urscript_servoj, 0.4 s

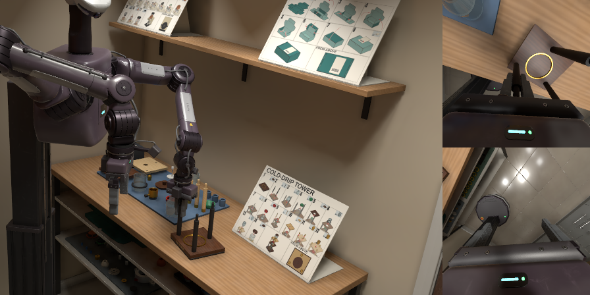R joints 31 129 -30 140 -67 26 125, 268 -397 416, 0 0 -100, 0 -100 0, 110. L joints 85 30 -128 100 -51 -12 -143, 394 147 117, 0 1 -100, 86 -50 0, 16. Torso joints 918. Base. Camera 502 -1574 997, 1 94 -33, 99 2 10
servoj([0.5324, 2.2506, -0.5233, 2.4369, -1.1780, 0.4455, 2.1750]) # right
rq_move(0) # right
servoj([1.4797, 0.5271, -2.2330, 1.7525, -0.8837, -0.2029, -2.4873]) # left
rq_move(217) # left
set_torso([0.918])
set_base([0.000, 0.000, 0.0000])

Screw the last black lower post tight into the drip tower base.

servoj([0.5330, 2.2510, -0.5243, 2.4362, -1.1778, 0.4459, 2.1737]) # right
servoj([1.5009, 0.5170, -2.2686, 1.7594, -0.8507, -0.1892, -2.6698]) # left
rq_move(186) # left
set_base([0.000, 0.000, -0.0002])
